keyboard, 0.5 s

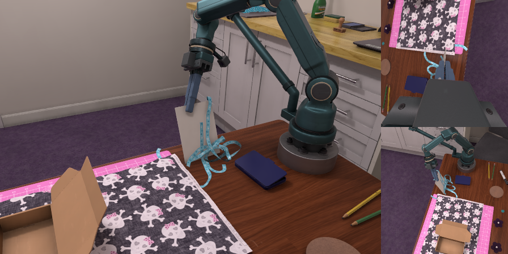R 2 341 722, -20 82 -53, -48 39 79, 2. Camera 1220, 1 48 88, 100 -2 0

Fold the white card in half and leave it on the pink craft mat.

> d9 r39 s19 i11 j6 x2
